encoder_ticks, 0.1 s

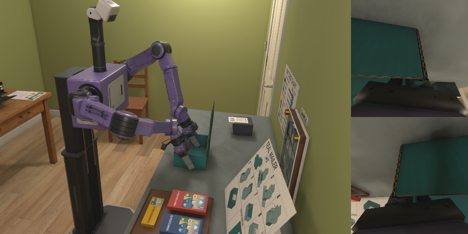R joints 92 36 65 109 -109 -79 107, 537 -123 24, 52 -8 -85, -2 99 -11, 30. L joints 129 -9 21 107 -97 -30 123, 534 107 23, 50 10 -86, -1 99 10, 30. Torso joints 774. Base. Camera 694 -1317 795, -18 90 -40, 98 21 2
3089,2453,2791,3287,813,1144,3271,30,3510,1950,2285,3267,944,1711,3452,30,774,0,0,2048

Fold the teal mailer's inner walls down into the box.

3086,2447,2787,3283,798,1140,3284,30,3499,1958,2291,3271,892,1677,3510,30,772,0,0,2048
